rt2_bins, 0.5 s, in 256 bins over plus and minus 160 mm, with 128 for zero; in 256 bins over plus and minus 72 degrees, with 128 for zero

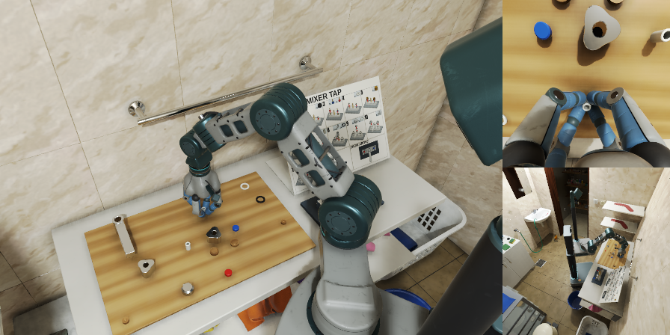R 544 -178 30, 0 0 -100, 98 22 0, 11, tips 0 -14 158, 15 0 159, 0 16 158, -15 0 158. Base. Camera 55 463 916, 34 -66 -67, -88 -47 2

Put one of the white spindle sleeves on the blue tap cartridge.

0 128 128 148 128 128 128 255 128 132 126 121 128 124 128 121 124 136 128 124 128 128 128
